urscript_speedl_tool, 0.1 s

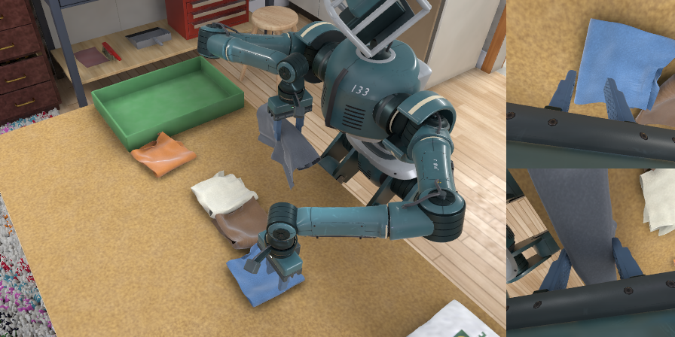R 102 834 1026, 0 100 1, -92 0 -40, 54. L 61 938 624, -1 100 3, -51 -4 86, 40. Base. Camera 999, 0 69 73, 100 -1 0

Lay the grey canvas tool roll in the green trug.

speedl(in_tool([0.004, 0.002, 0.006, 0.00, 0.00, 0.00]), a=5) # right
rq_move(136) # right
speedl(in_tool([0.000, 0.000, 0.000, 0.00, 0.00, 0.00]), a=5) # left
rq_move(162) # left
set_base([0.000, 0.000, 0.00])
